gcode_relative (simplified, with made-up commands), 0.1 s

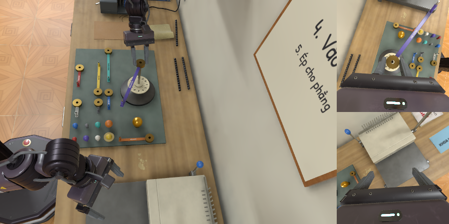R 596 -125 281, 48 -5 -88, -10 -99 0, 110. L 534 407 223, 25 -43 -87, -86 -51 0, 37. Base. Camera 672 -252 984, 3 52 -85, 96 22 16

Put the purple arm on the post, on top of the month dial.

T2 G91 G1 X0.6 Y-0.5 Z-5.6 A0.0 B0.0 C0.0 S23.8
